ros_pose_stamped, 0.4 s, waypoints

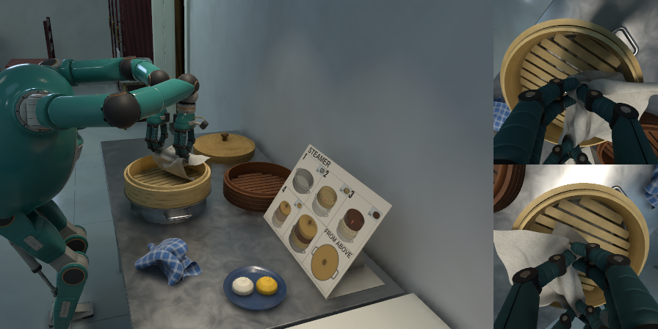R 481 -296 206, -7 -7 -99, -71 -70 10, 0, tips 0 -9 145, 12 2 146, -12 2 146. L 403 -214 202, -8 -8 -99, 69 71 -11, 0, tips 0 9 145, 12 -4 146, -12 -4 146. Base. Camera 204 -1544 764, 34 84 -42, 93 -35 6
right_pose: {position: {x: 0.4808, y: -0.2963, z: 0.2059}, orientation: {x: 0.922, y: -0.384, z: -0.018, w: 0.047}}
right_gripper: {position: 0.0000}
right_thumb: {thumb_x: 0.0000, thumb_y: -0.0092, thumb_z: 0.1447}
right_index: {index_x: 0.0115, index_y: 0.0020, index_z: 0.1457}
right_middle: {middle_x: -0.0115, middle_y: 0.0017, middle_z: 0.1455}
left_pose: {position: {x: 0.4027, y: -0.2143, z: 0.2020}, orientation: {x: -0.377, y: -0.925, z: 0.051, w: 0.021}}
left_gripper: {position: 0.0000}
left_thumb: {thumb_x: 0.0000, thumb_y: 0.0089, thumb_z: 0.1447}
left_index: {index_x: 0.0115, index_y: -0.0045, index_z: 0.1457}
left_middle: {middle_x: -0.0115, middle_y: -0.0041, middle_z: 0.1460}
base: {forward: 0.0000, left: 0.0000, turn_left: 0.000}

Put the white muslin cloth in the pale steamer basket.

right_pose: {position: {x: 0.4480, y: -0.3267, z: 0.1659}, orientation: {x: 0.922, y: -0.384, z: -0.019, w: 0.049}}
right_gripper: {position: 0.0006}
right_thumb: {thumb_x: 0.0000, thumb_y: 0.0163, thumb_z: 0.1297}
right_index: {index_x: 0.0115, index_y: -0.0172, index_z: 0.1348}
right_middle: {middle_x: -0.0115, middle_y: -0.0167, middle_z: 0.1349}
left_pose: {position: {x: 0.3699, y: -0.2447, z: 0.1620}, orientation: {x: -0.378, y: -0.924, z: 0.054, w: 0.020}}
left_thumb: {thumb_x: 0.0000, thumb_y: -0.0164, thumb_z: 0.1296}
left_index: {index_x: 0.0115, index_y: 0.0147, index_z: 0.1356}
left_middle: {middle_x: -0.0115, middle_y: 0.0159, middle_z: 0.1349}
base: {forward: 0.0006, left: 0.0000, turn_left: -0.001}
